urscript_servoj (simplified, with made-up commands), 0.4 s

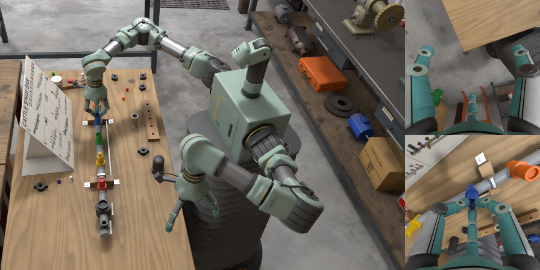R joints 104 59 -108 98 -114 100 -13, 489 -369 996, 0 0 -100, -94 -34 0, 12, tips 0 -15 146, 12 7 146, -12 7 146. L joints 143 59 -115 111 -103 125 -85, 381 326 1215, 0 0 -100, 0 -100 0, 142, tips 0 82 147, 71 -41 147, -71 -41 147. Torso joints 399. Base. Camera 709 892 2154, -36 -61 -70, -91 39 13
right: servoj([1.8096, 1.0313, -1.8822, 1.7141, -1.9979, 1.7411, -0.2209])
right: rq_move(233)
right: set_thumb([0.000, -0.015, 0.146])
right: set_index([0.012, 0.007, 0.146])
right: set_middle([-0.012, 0.007, 0.146])
left: servoj([2.4907, 1.0223, -2.0105, 1.9332, -1.7921, 2.1900, -1.4817])
left: rq_move(0)
left: set_thumb([0.000, 0.082, 0.147])
left: set_index([0.071, -0.041, 0.147])
left: set_middle([-0.071, -0.041, 0.147])
set_torso([0.399])
set_base([0.000, 0.000, 0.0000])

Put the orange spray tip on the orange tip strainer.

right: servoj([1.8263, 1.0298, -1.8819, 1.7129, -1.9952, 1.7585, -0.2295])
right: rq_move(212)
right: set_thumb([0.000, -0.021, 0.146])
right: set_index([0.017, 0.010, 0.147])
right: set_middle([-0.018, 0.010, 0.146])
set_base([0.000, 0.000, 0.0001])
